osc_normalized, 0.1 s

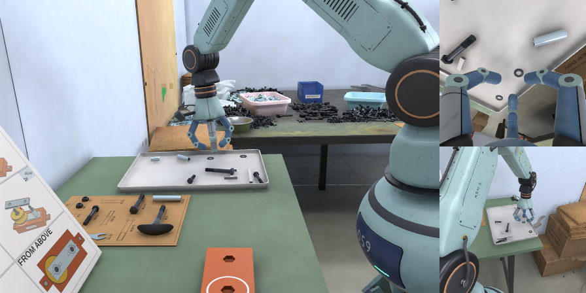R 285 -408 32, -9 6 -99, -6 -100 -5, 42, tips 0 -29 133, 25 15 133, -25 15 133. Base. Camera 416 561 351, -14 -94 -30, -99 16 -3

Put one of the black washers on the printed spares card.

[0.017, -0.014, -0.001, -0.025, -0.035, -0.059, 0.41, 0.000, 0.000, 0.000, 0.000, 0.000, 0.000, 0.000, 0.000, 0.000, 0.000, 0.000, 0.000]
